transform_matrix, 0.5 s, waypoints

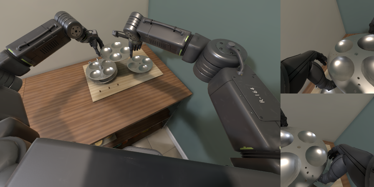R 622 124 155, 0 17 -99, 100 -2 0, 56, tips 10 6 104, 17 75 105, 3 74 105, -10 76 102, -23 76 91. L 613 305 154, 3 -17 -98, -99 -15 -1, 56, tips 10 -6 104, 19 -77 106, 5 -73 105, -9 -34 54, -18 -33 48. Base. Camera 125 11 501, 55 7 -84, 13 -99 0
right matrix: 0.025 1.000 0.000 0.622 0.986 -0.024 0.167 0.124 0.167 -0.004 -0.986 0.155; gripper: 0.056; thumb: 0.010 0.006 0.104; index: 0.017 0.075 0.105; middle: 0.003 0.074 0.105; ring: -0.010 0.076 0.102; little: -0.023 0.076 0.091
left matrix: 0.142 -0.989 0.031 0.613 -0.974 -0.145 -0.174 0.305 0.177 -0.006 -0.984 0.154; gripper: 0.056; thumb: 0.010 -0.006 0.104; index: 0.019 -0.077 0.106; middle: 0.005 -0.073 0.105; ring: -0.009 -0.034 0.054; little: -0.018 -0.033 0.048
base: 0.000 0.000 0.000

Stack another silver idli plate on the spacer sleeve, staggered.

right matrix: -0.221 0.975 -0.039 0.594 0.960 0.224 0.168 0.213 0.172 -0.001 -0.985 0.165; gripper: 0.057; thumb: 0.012 0.006 0.104; index: 0.018 0.074 0.105; middle: 0.003 0.075 0.105; little: -0.024 0.078 0.091
left matrix: 0.375 -0.924 0.070 0.542 -0.909 -0.382 -0.165 0.383 0.179 -0.002 -0.984 0.163; thumb: 0.013 -0.006 0.104; index: 0.020 -0.074 0.106; middle: 0.005 -0.074 0.105; ring: -0.009 -0.034 0.053
